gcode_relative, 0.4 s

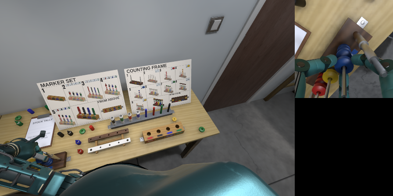R 497 283 883, 0 0 -100, -97 24 0, 30, tips 0 -22 152, 20 12 152, -21 12 152. Base. Head -35 52. Camera 92 -43 1526, 50 -35 -79, -57 -82 0

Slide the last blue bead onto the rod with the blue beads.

G91 G1 X0.1 Y0.0 Z-10.8 A0.0 B0.0 C0.0 S40.3
M100 (thumb) 0.0 -6.0 0.3
M100 (index) 5.6 3.9 0.4
M100 (middle) -5.6 3.9 0.4
